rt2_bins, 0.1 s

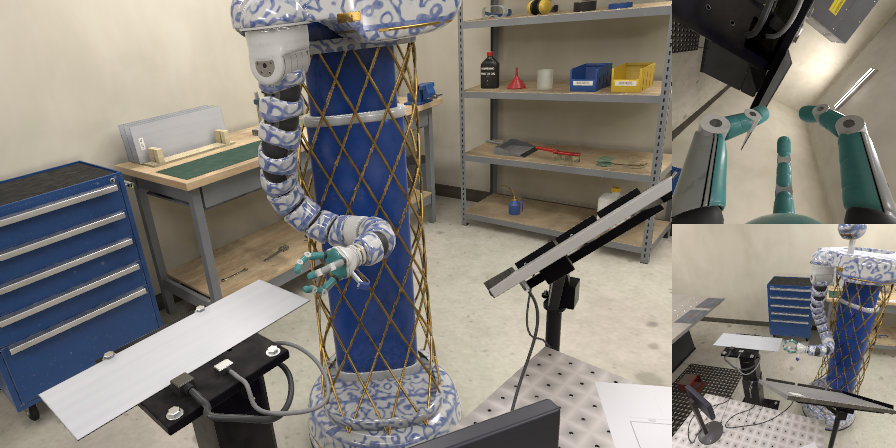R 455 -175 24, 65 -76 3, -2 3 100, 40, tips 0 -28 147, 24 14 147, -25 14 147. Camera 1598 -69 613, -93 -2 -37, 2 99 -11

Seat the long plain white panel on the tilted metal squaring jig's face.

0 133 125 124 128 128 128 183 128 128 128 128 128 128 128 128 128
